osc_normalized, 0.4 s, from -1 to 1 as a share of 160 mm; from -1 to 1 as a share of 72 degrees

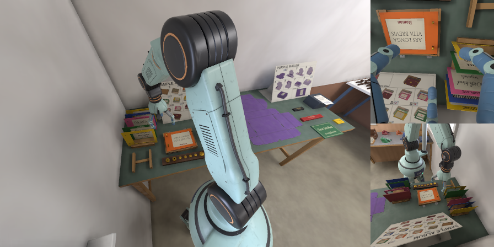R 453 -67 206, -8 -3 -100, 86 49 -8, 101, tips 0 -65 147, 48 28 147, -48 28 147. Base. Head -43 50. Camera 27 157 731, 47 -45 -76, -69 -73 0

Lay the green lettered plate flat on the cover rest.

[0.381, 0.317, -0.020, -0.053, 0.008, -0.476, 0.02, 0.000, 0.080, 0.000, -0.075, -0.045, 0.000, 0.081, -0.045, 0.000, 0.000, 0.000, 0.000, 0.000, 0.000]
